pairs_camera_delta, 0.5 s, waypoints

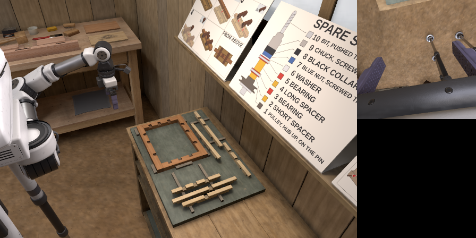R -290 -87 1216, 0 78 63, 43 57 -70, 110. Base. Camera 1770, 0 -78 -63

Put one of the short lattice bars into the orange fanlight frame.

base forward=+25 left=+11 turn_left=+0.0
